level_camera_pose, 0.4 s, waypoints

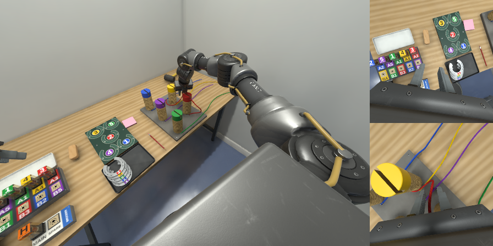R -17 502 732, -9 92 39, 97 0 23, 29. L -514 340 168, -10 91 39, 97 0 25, 33. Base. Camera 1428, 0 74 67, 100 0 0
R496625433491592539597500523029 L372585292490591539597500525033 B500500500

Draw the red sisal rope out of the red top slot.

R496625433491591540597500523000
